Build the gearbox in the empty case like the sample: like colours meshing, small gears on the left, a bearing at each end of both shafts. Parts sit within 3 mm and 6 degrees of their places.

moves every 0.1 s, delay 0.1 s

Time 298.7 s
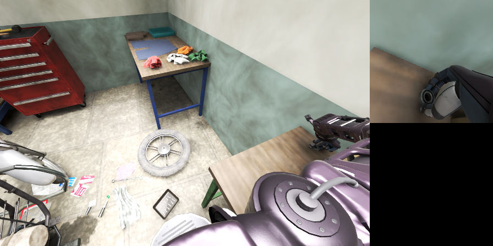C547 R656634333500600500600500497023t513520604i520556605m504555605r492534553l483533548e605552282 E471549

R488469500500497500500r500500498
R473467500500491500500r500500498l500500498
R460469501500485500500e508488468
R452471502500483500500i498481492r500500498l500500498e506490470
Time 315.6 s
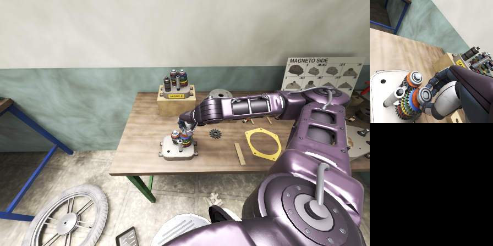C547 R502607337499600501438498578022t514520604i520557605m504552605r491536547l482535542e584555313 E471549

R499506499
R499506500
hold
R499501499
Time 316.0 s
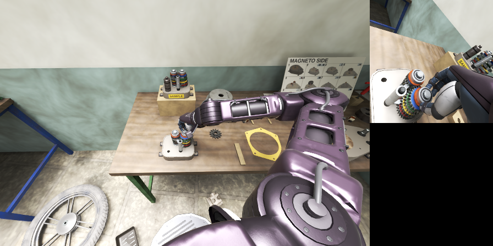C547 R502610337499600501438498578022t514520604i520557605m504552605r491536547l482535542e584556313 E471549

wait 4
Rt501513497i498490497m500497499
Rt500499500i500499500m500499500
Rt500498500i500502500m500502500
Rt500496500i500504500m500504500
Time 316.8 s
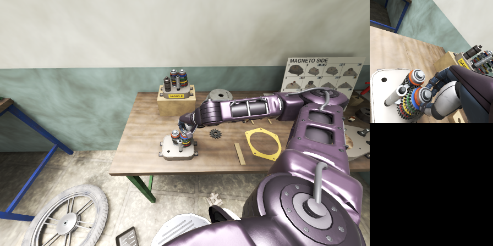C547 R502610337499600501438498578026t514518604i520558605m504553605r491536547l482535542e584556313 E471549

Rt500493500i500509500m500513500r500500501l500500501
Ri500509500m501513500r500497503l500498504
Rt499497500i500504500m501509500r500498505l500499503
Rt499500500m501503500r500499503l501499505
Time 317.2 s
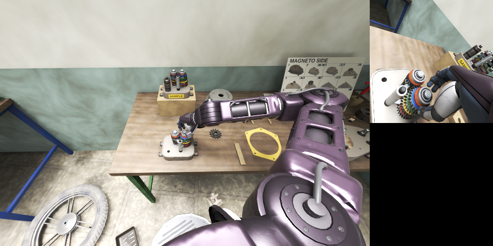C547 R502610337499600501438498578042t514512604i520567605m505566605r492534550l482533545e584556313 E471549

R500497499r500500502
R500492499r500500502l501499503
R499484499t500501500l500499502
R499475500r500500502l500500501
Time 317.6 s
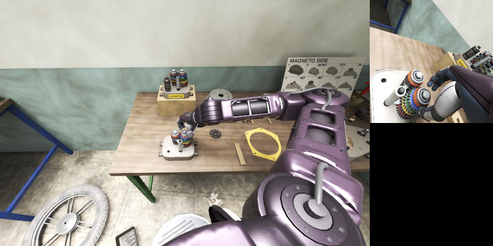C547 R502607337498600501438498578041t513513604i520566605m505566605r492534553l482533549e584555313 E471549

R499476499r500500502l500500501
R499486499
Rr500500502
hold
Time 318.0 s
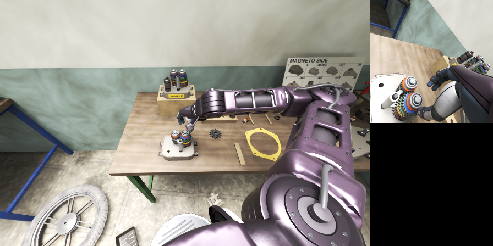C547 R502600337499600501438498578040t513513604i520566605m505566605r492534555l482533550e585553313 E471549

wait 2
Rt500498501i499503501m500496499
Rt499491501i497511501m499486491
Rt499482500i495518500m499474476
Rt500480498i495519498m500475463
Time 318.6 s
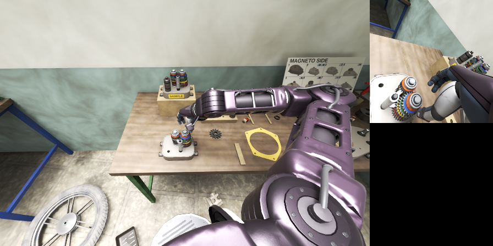C547 R502600337499600501438498578046t512505605i518576606m504551596r492534556l482533550e585553313 E471549

Rt500484498i495513498m501485467
Rm501495483
Rm500499494
Rm500500498
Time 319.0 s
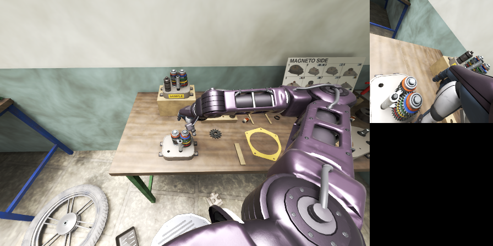C547 R502600337499600501438498578060t512489603i513587604m505536564r492534556l482533550e585553313 E471549

hold
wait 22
R514501518500496500500t501512501i500493501
R529503536500492499500t501517502i500488501
R539504545500491500500t500515501i500488500
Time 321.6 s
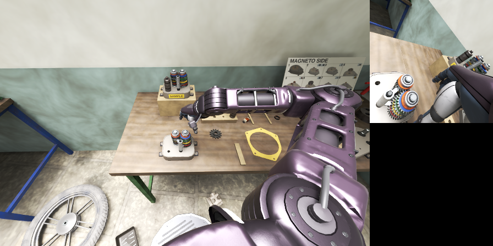C547 R507601344499600501434499575048t513498604i513581606m505536563r492534556l482533550e589553309 E472549

R539504544500491500500t500511500i500493499
R537504544500491499500t500504500i500493499
R537504545500490499500t500504500i500495500
R540504543500490499500t500505500i500495500m500500499
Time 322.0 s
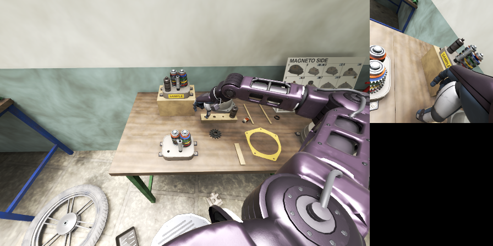C547 R523603362499600500425500566033t513508605i513570605m505536563r492534556l482533550e592553305 E471549

R544504540500490499500t501517498i501485499m500500498r500500498l500500499
R548504532501489499500t500505500i500493500m500500499r500500499l501500500
R551505525501487499500t500497500i500503500r500501500
R554505518501486500500m500500501r500500501l500500501
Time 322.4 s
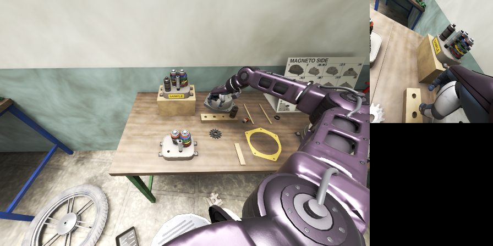C547 R542605376500600500416500554021t513516604i513562605m505536562r492534555l482533550e591553306 E471549

R556506513500485500500
R557506510500486499500e491501511
R555506508501486499500e486500515
R535503505e488502512
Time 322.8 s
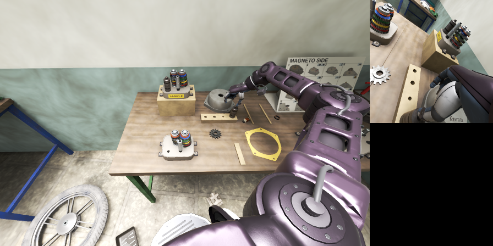C547 R565607381499600499407500536030t513510605i513569605m505536562r492534556l482533550e588554310 E471549

R514500502501496499500
R501499499
hold
hold
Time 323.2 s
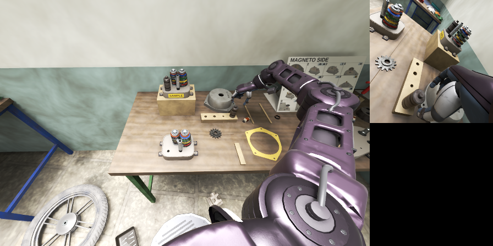C547 R569607381500600500405500532030t513510605i513569605m505536562r492534556l482533550e586554311 E471549

R495506497
R492513496
R493516497
R496515498
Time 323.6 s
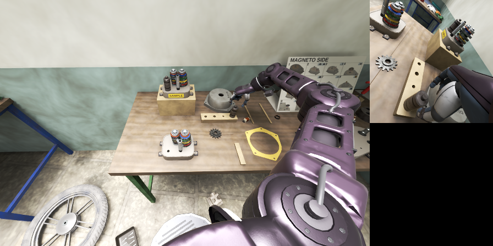C547 R567611381500600500405500533030t513510605i513569605m505536562r492534556l482533550e587555311 E471549

R498514499
R499513499
R500509499
hold
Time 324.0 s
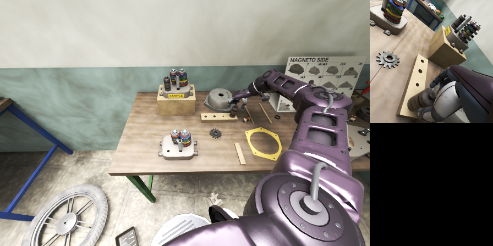C547 R567617381500600500405500532030t513510605i513569605m505536562r492534556l482533550e586557311 E471549

hold
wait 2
Rt500506500i500495500
hold
Ri500495500
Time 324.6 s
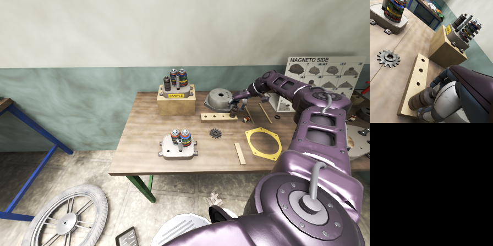C547 R567617381500600500405500532027t513512605i513567605m505536562r492534556l482533550e586557311 E471549

Rt500504500i500495500
Rt500504500i500495500
Ri500495500
Rt500504500i500495500
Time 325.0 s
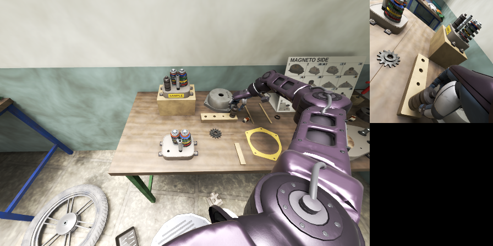C547 R567617381500600500405500533019t513518605i513561605m505536562r492534556l482533550e586557311 E471549

Rt500501500i500499500
Rt500507499i500494499m500500499r500500499l501500499
Rt500512497i501489497m500500497r500500497l501500498
R499496499t501516496i502485496
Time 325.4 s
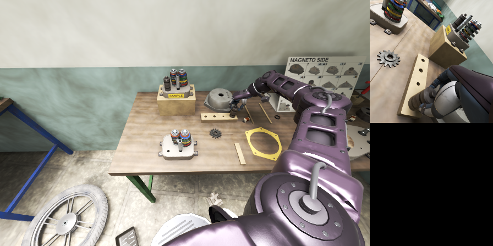C547 R567617381500600500405500533017t513519605i513560606m505536562r492534555l482533550e586557312 E471549

R498477499m500500497l501500498
R494457498t501516496i502484496m500500497r500500498l501500498
R481450494t501515496r500500498
R466457489m500500497r500500498l500500498
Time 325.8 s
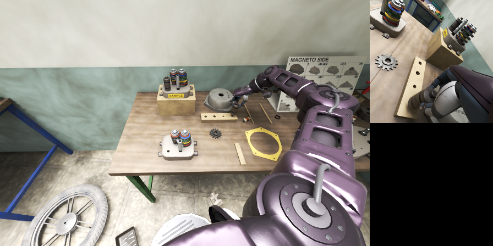C547 R565606380500600500405500533016t513520604i513559605m505536558r492533552l483533547e588553309 E471549

R454470487r500500498l500500498
R449478486
R445482485m500500498r500500498l500500498
R446483483e496495503
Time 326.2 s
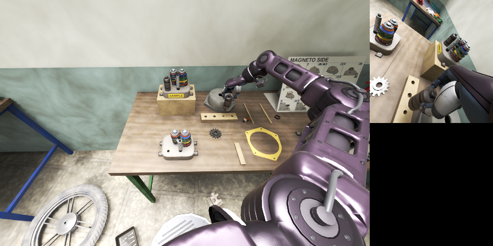C547 R547595375501600500405501533015t513520604i513559605m505536556r492533550l482533545e590551307 E471549

R447483479e495494504
R449483476m500501498r500501499l500501499e496494503
R452484472e496495504
R454485468
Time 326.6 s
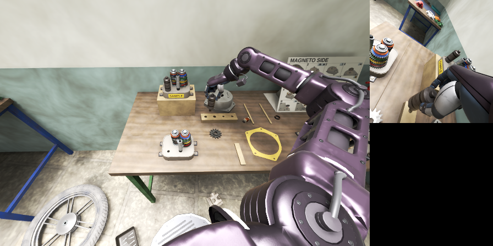C547 R526589367501600500405501533016t513520604i513559605m505537553r492534549l482533544e588549309 E471549

R455485464
R457485462r499501499l500501499
R460486460
R461487458
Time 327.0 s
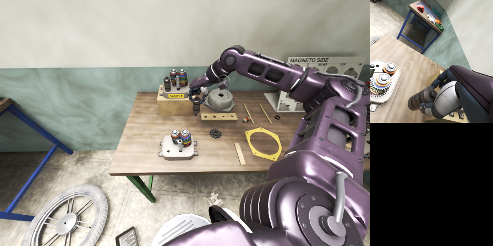C547 R509583353501600501405500533016t513520604i513559605m505537553r492535548l482534543e586547312 E471549

R462488458e487490510
R462488458r500501499e484487512
R462490458
R462496458
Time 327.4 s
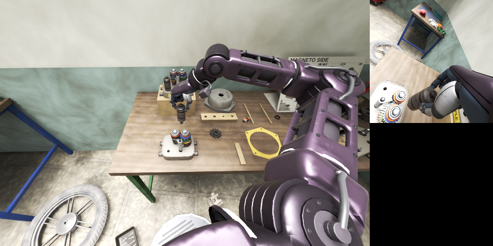C547 R493578336500600501405500532016t513520604i513559605m505537553r491535547l482535543e578542317 E471549

R470513467
R480529478
R490540489
R496544495
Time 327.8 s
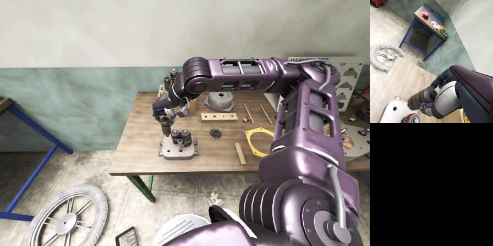C547 R483586325500600500405500533016t513520604i513559605m505537553r491536547l482535542e571544322 E471549

R499545498
R500543499e499518502
R500527499e500510500
hold
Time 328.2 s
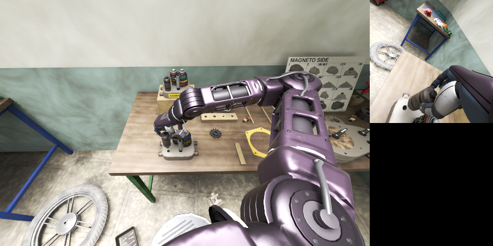C547 R482604324500600500405500532016t513520604i513559605m505537553r491536547l482535542e570552323 E471549

hold
R500498499
hold
R499502499
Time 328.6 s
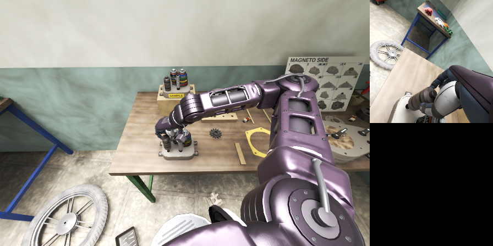C547 R482605324500600500405500532016t513520604i513559605m505537553r491536547l482535542e571551323 E471549

R499508499
R499511499
R499511499
R499507499
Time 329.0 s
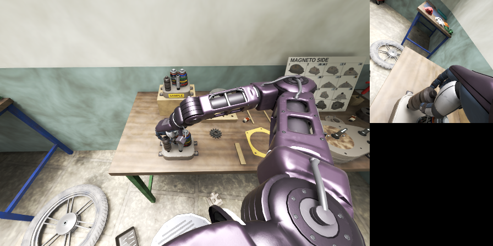C547 R482608324500600500405500532016t513520604i513559605m505537553r491536547l482535542e570554323 E471549

R500503499
R500500499
hold
hold
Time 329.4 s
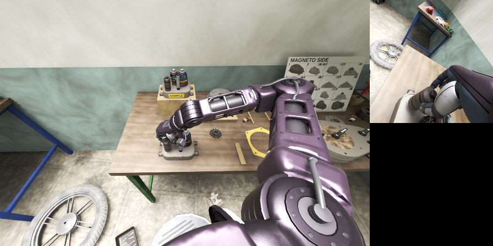C547 R482610324500600500405500532016t513520604i513559605m505537553r491536547l482535542e570554323 E471549

R500504499500501501500
R501510498501500502500
R501512498501500501500
R500510498
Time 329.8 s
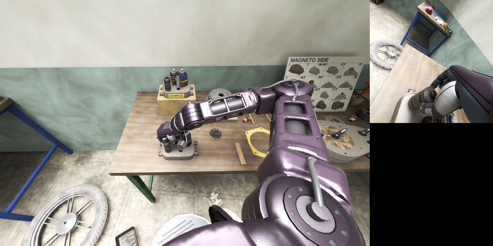C547 R482613324499600501406498533016t513520604i513559605m505537553r491536547l482535542e571556323 E471549

hold
R499501499
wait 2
R500500499t501508498i501492498
Rt501500500i500499500
Rt500498500i500502500
